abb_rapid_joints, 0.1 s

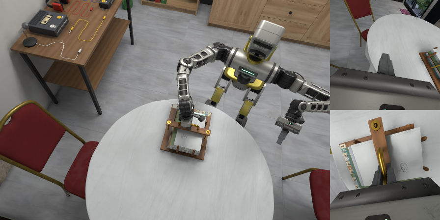R joints 102 24 -95 54 -67 93 -75, 566 -153 124, -8 24 -97, 96 26 -1, 11. L joints 114 85 -96 138 -123 67 60, 449 298 200, 85 0 -53, -1 -100 0, 0. Torso joints 231. Base. Camera 1167 -30 1269, -47 -22 -86, -49 87 4
T_ROB_R: MoveAbsJ [102.1,24.3,-95.3,53.8,-66.6,93.1,-74.5], vmax, fine, tool0;
T_ROB_R: g_MoveTo 11.0;
T_ROB_L: MoveAbsJ [114.3,84.8,-95.7,138.0,-122.8,67.1,59.7], vmax, fine, tool0;
T_ROB_L: g_MoveTo 0.0;
Set_torso [231.0];
Set_base [0.0,0.0,0.0];

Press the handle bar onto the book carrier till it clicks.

T_ROB_R: MoveAbsJ [101.0,24.7,-95.5,54.7,-67.1,91.8,-74.4], vmax, fine, tool0;
T_ROB_R: g_MoveTo 0.0;
Set_base [-0.1,0.0,0.0];
